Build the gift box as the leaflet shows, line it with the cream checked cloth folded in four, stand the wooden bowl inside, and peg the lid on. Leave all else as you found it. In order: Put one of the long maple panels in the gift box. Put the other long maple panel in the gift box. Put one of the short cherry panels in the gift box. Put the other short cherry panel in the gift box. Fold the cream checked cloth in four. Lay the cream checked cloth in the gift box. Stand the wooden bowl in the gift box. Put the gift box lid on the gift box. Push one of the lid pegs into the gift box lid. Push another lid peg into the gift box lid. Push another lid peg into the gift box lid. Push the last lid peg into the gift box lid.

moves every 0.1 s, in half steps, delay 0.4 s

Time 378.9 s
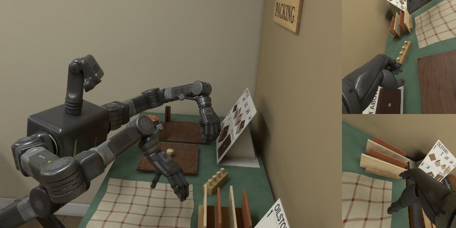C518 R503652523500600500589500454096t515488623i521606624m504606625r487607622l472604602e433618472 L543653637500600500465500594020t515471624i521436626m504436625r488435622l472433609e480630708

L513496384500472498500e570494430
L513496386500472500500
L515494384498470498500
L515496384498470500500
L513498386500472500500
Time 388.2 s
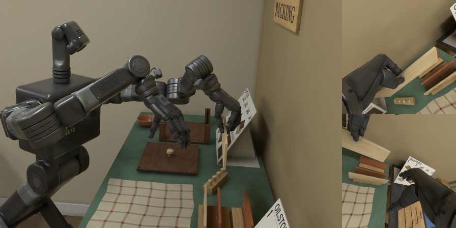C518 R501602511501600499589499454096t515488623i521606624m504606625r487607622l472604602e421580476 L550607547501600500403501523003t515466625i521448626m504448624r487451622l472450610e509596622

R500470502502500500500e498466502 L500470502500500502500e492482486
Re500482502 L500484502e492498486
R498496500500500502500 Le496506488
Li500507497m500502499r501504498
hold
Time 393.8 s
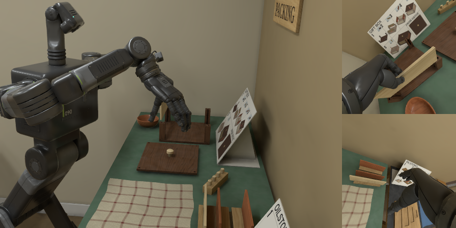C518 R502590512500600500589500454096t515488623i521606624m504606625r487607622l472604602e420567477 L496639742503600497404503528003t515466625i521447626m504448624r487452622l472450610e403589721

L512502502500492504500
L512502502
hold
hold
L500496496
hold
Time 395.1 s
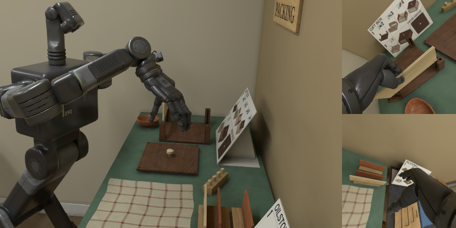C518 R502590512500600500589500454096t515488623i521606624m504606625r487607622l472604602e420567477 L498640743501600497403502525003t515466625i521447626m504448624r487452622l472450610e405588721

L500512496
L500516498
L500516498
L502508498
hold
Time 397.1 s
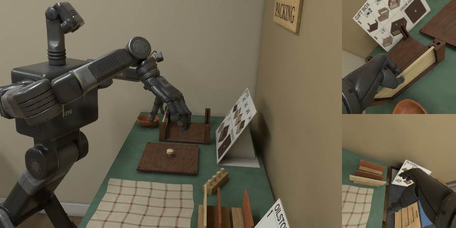C518 R502590512500600500589500454096t515488623i521606624m504606625r487607622l472604602e420567477 L498664743500600498403501526003t515466625i521447626m505448623r487452622l472450610e407598721

R500478498 Lt499490497i500503499m500501500r501502499
R500456496 L500494498t500499500i500499500m500500501r500501500
R500442496 L500474498t500501500m500499500r500499500l500499500
R500446496 L500452492t500499499m500500499
R500466498 L505436464t500499499i500499500m500499499l500499500
R500486496 L510436430t500500499i500497501m500498500r500498500l500498500
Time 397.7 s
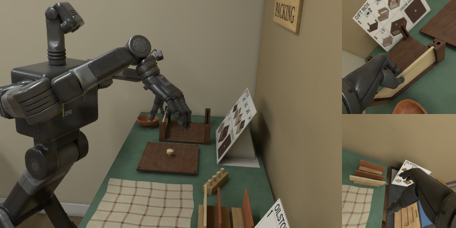C518 R501586511500600500589500454096t515488623i521606624m504606625r487607622l472604602e420565478 L498663743500600498403501526004t515467625i521447626m505448624r487452622l472450610e407598721

L518446402t500506500i500488501m500491501r501494499l500489500
L521456389i500485501m500490502r500488500l500487500
L523464385t500503500i500492499r500490500
L521466385i500496499m499496501r500491500l501493500
L521468385t500499500r500494500
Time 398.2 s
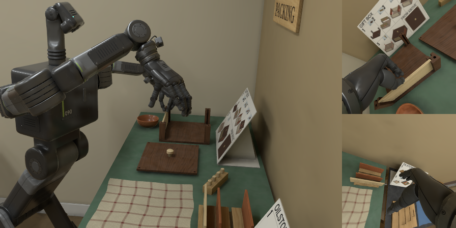C518 R501579512500600500589500454096t515488623i521606624m504606625r487607622l472604602e421562480 L500651732500600498403501525009t515469624i521445627m505445623r487449622l472446610e404590721

L521470381500498500500e526462503
L521478381m500499500
L523484379
L523490379e558492513
L523494379e568508514
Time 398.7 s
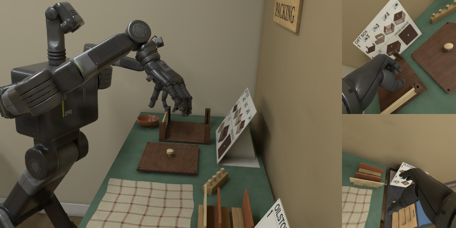C518 R501579512500600500589500454096t515488623i521606624m504606625r487607622l472604602e421561480 L504643706500600498403501525021t515472624i521436626m504436625r488436621l473433610e405580721

L521496381e582518512
L521498379e596524510
L521498381e608526504
L523498381e626530491
L521498379e634534481
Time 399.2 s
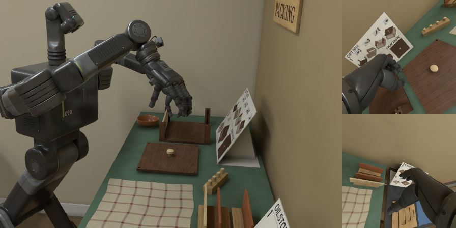C518 R502579511500600500589500454096t515488623i521606624m504606625r487607622l472604602e421561480 L509640676500600498403501525021t515471624i521436626m504436625r487435622l473433610e418576723

L521496377500498500500e643534469
L519498380
L521496381
L521500381
L521498381
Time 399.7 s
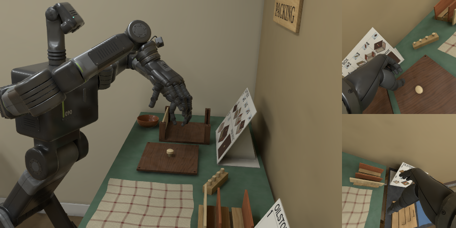C518 R502579511500600500589500454096t515488623i521606624m504606625r487607622l472604602e421562480 L514641644500600498403500524021t515471624i520436626m504436625r487435622l473433610e454584720

L519498382
L519498380e604522392
L517498380502500500500e593516384
L519496380e579514382
L517496380e565514380
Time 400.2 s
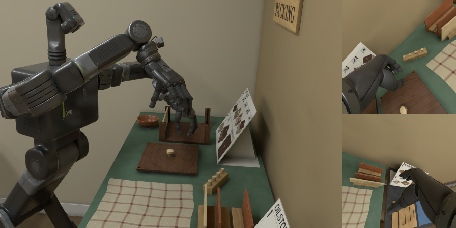C518 R502579511500600500589500454096t515488623i521606624m504606625r487607622l472604602e421562480 L519640617500600499403500524021t515471624i520436626m504436625r487435622l473433610e481591705

L517498382e551512381
L517500384e541508383
L519504384e531506383
L519508384e521510383
L519512384e513506384
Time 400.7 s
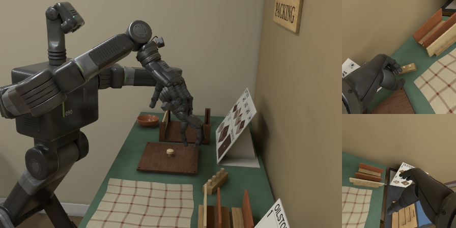C518 R502579511500600500589500454096t515488623i521606624m504606625r487607622l472604602e421561480 L524640587499600500403500524021t515471624i521436626m504436625r487435622l473433610e502595676

L517518386
L517522386500498498500
L517524388
L519526388
L519528390
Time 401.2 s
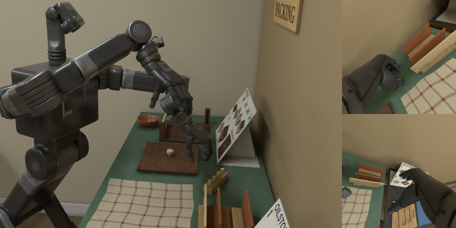C518 R502579511500600500589500454096t515488623i521606624m504606625r487607622l472604602e421562480 L529644555499600500403499524021t515471624i521436626m504436625r487435622l473433610e509598640

L518530398
L512540430e468512425
L507546466
L504532494
hold
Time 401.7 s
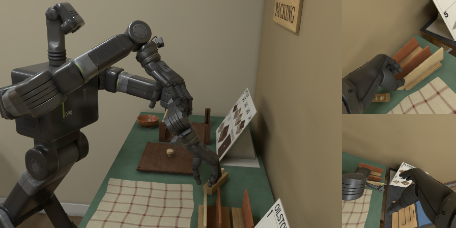C518 R502579511500600500589500454096t515488623i521606624m504606625r487607622l472604602e421561480 L533650529499600500403499523021t515471624i521436626m504436625r487435622l473433610e505600617

hold
hold
hold
hold
hold
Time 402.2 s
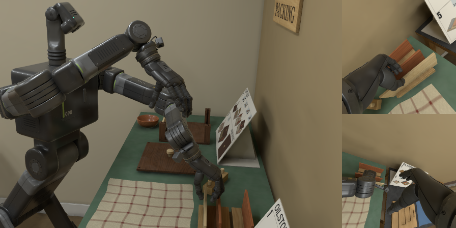C518 R502579511500600500589500454096t515488623i521606624m504606625r487607622l472604602e421561480 L534657522500600500403500523021t515471624i521436626m504436625r487435622l473433610e500603607

L498498506
hold
L498498506
L498498504
hold
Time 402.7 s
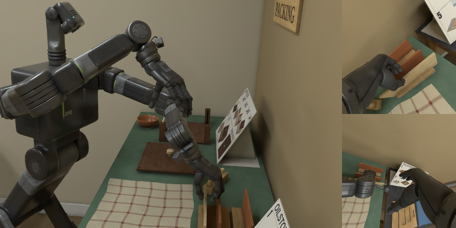C518 R502579511500600500589500454096t515488623i521606624m504606625r487607622l472604602e421561480 L534657522500600500403500523021t515471624i521436626m504436625r487435622l473433610e500603607

hold
L496510502
L494522502
L496532502
L498528502
L498520502
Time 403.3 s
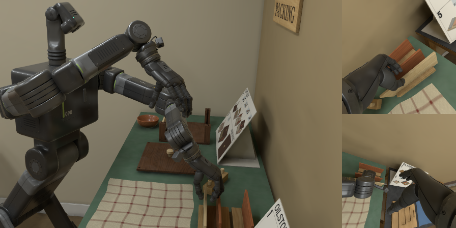C518 R502579511500600500589500454096t515488623i521606624m504606625r487607622l472604602e421561480 L534657522500600500403500523021t515471624i521436626m504436625r487435622l473433610e500603608

L498506502
hold
Lt500497500i500504500m500502500r500503500l500503500
Lt500495500i501506500m500504500r500505500l500506500
Lt500495500i501507499m500504500r500505500
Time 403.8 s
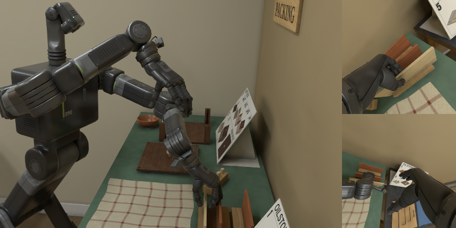C518 R502579511500600500589500454096t515488623i521606624m504606625r487607622l472604602e421561480 L534664522500600500403500523021t515471624i521436626m504436625r487435622l473433610e499607607

Lt500495500i500507499m500505500r500505500l500506500
Lt500496500i500506500m500505500r500505500l500506500
Lt500495500i500503500m500505500r500505500l500506500
Lt499500500i500499500m500505500r500505500l500505499
Lm500505500r500505500
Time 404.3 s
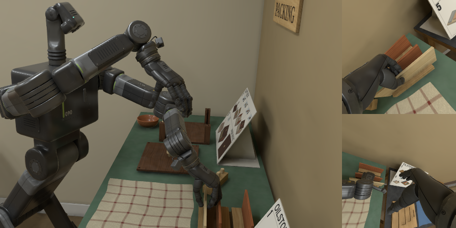C518 R502579511500600500589500454096t515488623i521606624m504606625r487607622l472604602e421561480 L534664522500600500403500523009t515466625i521443625m504440625r487440622l473440610e499607607

Lt500498499i500501499m500503500r500504500l500502500
Lt501489497i499506498m500500499r500504500l500502500
Lt502483494i499509497m500501498
Lt502479493i499510497m500503498r501503499
Lt501481493r501504498
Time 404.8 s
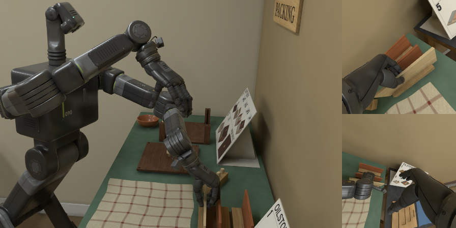C518 R502579511500600500589500454096t515488623i521606624m504606625r487607622l472604602e421561480 L534664522500600500403500523006t515466625i521443626m504447626r487448622l473447609e499607607

Lt501482494i500511496r501505498
Lm501504498
Li499511496
hold
hold
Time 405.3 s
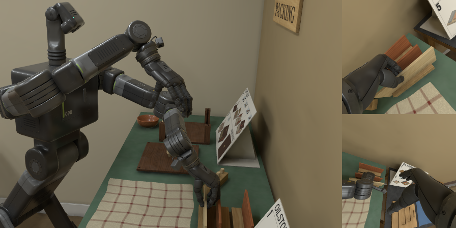C518 R502579511500600500589500454096t515488623i521606624m504606625r487607622l472604602e421561480 L534664522500600500403500523003t516463624i521444626m503446625r487449622l473448609e499607607

R498476502 L498472502
R498454502 L500444502
R498440504 L500410502500500500500e512450502
R498444506 L500396506
R498464504 L500390518
R498484502 L501404538
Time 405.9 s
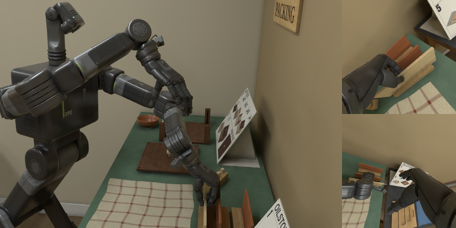C518 R502576510500600500589500454096t515488623i521606624m504606625r487607622l472604602e421561480 L534661522500600500403500523003t516463625i521445626m504446625r487449622l473448609e499607607

L506438574
L508472604e530494603
L511492624e529498621
R498498506 L509496626500502500500
L507498626m500502499r500502499
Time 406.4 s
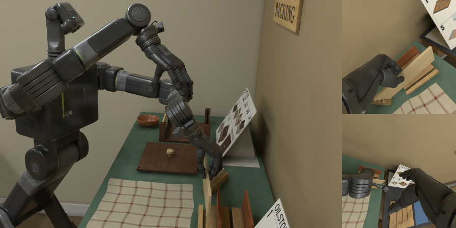C518 R502568510500600500589500454096t515488623i521606624m504606625r487607622l472604602e422556483 L534637529500600500403500523003t516463625i521444626m504446625r488450622l473448609e505594615

L507496624
L507496624
L507498622500502502500e483494618
L509498622
L509496622
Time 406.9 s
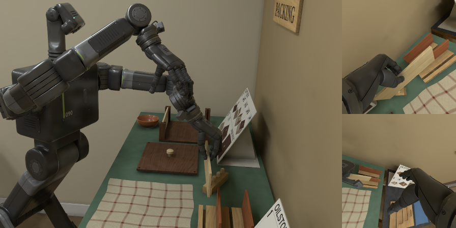C518 R502568511500600500589500454096t515488623i521606624m504606625r487607622l472604602e422556483 L537636557501600500403501524003t516463625i521444626m504446625r487450622l473448609e509594639

L507496622500500500500
L507494620
L507496620t499483493r501503498
L509496622500502500500
L507496620
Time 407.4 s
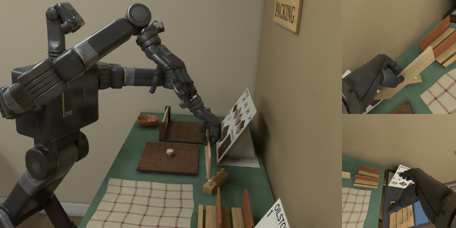C518 R502568511500600500589500454096t515488623i521606624m504606625r487607622l472604602e422556483 L540636587500600499403500525003t516463625i521444626m504446625r487450622l473448609e505594670

L507496620
L507496618
L507496620500500500500
L509494622
L507494622500502498500
